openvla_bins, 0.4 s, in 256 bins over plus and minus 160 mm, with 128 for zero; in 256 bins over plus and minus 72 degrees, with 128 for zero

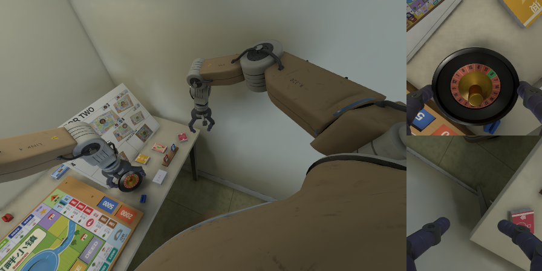R -9 -29 701, -1 63 78, -99 12 -11, 58, tips 0 -38 146, 0 37 146. L -322 194 593, 0 62 78, 89 -35 28, 97, tips 0 58 146, 0 -55 147. Base. Camera 633, 0 -63 -78

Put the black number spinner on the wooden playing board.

128 128 128 128 128 128 117 128 128 128 128 128 128 99 135 73 128 128 128 165 128 128 128 128 128 128 128 128 128
